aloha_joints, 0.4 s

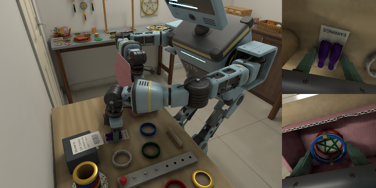R joints 119 37 -87 119 83 -92 90, 452 -132 44, 8 -2 -100, 15 99 -1, 76. L joints 120 4 -91 43 87 -82 24, 687 71 16, 8 -3 -100, 27 96 -1, 60. Torso joints 308. Base. Camera 901 623 626, -45 -70 -56, -84 54 0
[2.097, 0.075, -1.593, 0.757, 1.523, -1.430, 0.415, 0.54, 2.083, 0.647, -1.525, 2.078, 1.443, -1.608, 1.572, 0.69, 0.308, 0.000, 0.000, 0.000]

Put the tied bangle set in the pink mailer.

[2.089, 0.073, -1.595, 0.753, 1.520, -1.424, 0.413, 0.54, 2.060, 0.648, -1.556, 2.074, 1.406, -1.576, 1.571, 0.64, 0.311, 0.000, 0.000, 0.000]
